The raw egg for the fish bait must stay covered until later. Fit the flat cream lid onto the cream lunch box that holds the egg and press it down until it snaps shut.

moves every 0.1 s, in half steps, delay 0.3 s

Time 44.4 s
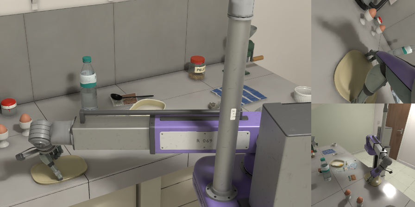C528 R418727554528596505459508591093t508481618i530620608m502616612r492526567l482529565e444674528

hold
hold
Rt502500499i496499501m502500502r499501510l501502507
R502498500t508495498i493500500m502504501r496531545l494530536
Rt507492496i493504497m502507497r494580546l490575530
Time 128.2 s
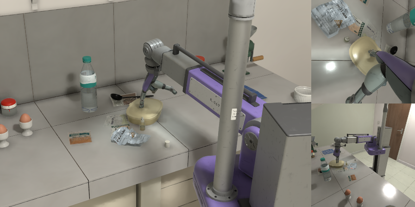C528 R510708650562578507422560519093t519480618i527637596m511642605r492526568l482529564e516654625

Rm505502496
Rm505503496
Rm505503496
Rm505502496
Ri499500500m505502495
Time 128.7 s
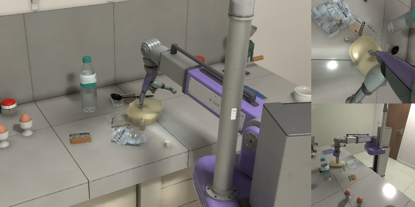C528 R510707651564576507424562518093t519480618i527637596m513644602r492526568l482529564e514654626

Rm505502495
Rm505502496
hold
hold
hold
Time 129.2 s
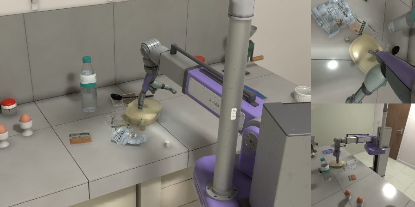C528 R510708650565576507424563518093t519480618i527637596m518647596r492526568l482529564e514654626

hold
hold
hold
hold
hold
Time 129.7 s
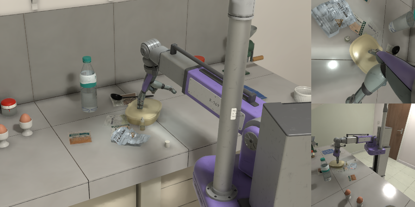C528 R510708650565576507424563518093t519480618i527637596m520649593r492526568l482529564e514654626

hold
hold
hold
hold
hold
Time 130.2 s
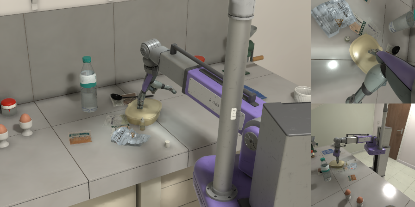C528 R510708650565576507424563518093t519480618i527637596m520649593r492526568l482529564e514654626

hold
hold
R502490498
R502480498
R505466497501500508500
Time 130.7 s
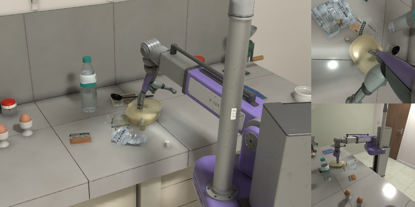C528 R510708650565576507424563518093t519480618i527637596m520649593r492526568l482529564e514654626

R507454493502500516500
R512438487503500525500
R517430482502500529500
R521430479504500533500
R521434477504500533500
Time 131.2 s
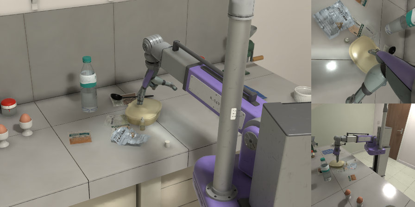C528 R510702650561579507421559518093t519480618i527637596m520649593r492526568l482529564e517649625

R519446480502500527500
R514458484501500522500
R507476491
hold
R502498500500502500500
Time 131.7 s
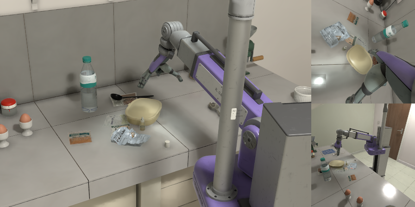C528 R513687645539592510409536519093t519480618i527637596m520649593r492526568l482529564e533637618

hold
hold
hold
hold
hold
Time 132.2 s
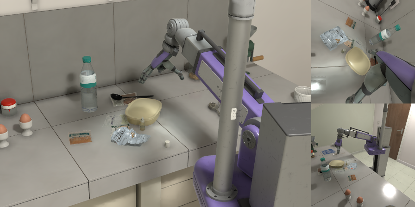C528 R514684644534594509407531520093t519480618i527637596m520649593r492526568l482529564e536635617

hold
hold
hold
hold
hold
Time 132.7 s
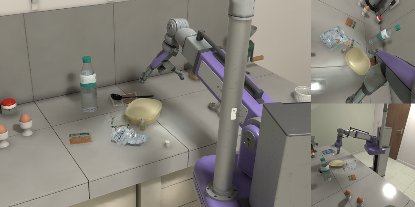C528 R514684644534594509407532520093t519480618i527637596m520649593r492526568l482529564e535635617

hold
hold
hold
hold
hold
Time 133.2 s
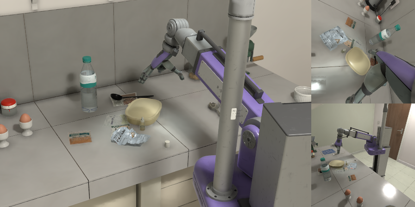C528 R514684644534594509407532520093t519480618i527637596m520649593r492526568l482529564e535635617

hold
hold
hold
hold
hold
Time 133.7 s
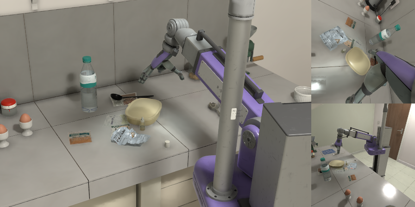C528 R514684644534594509407532520093t519480618i527637596m520649593r492526568l482529564e535635617

done
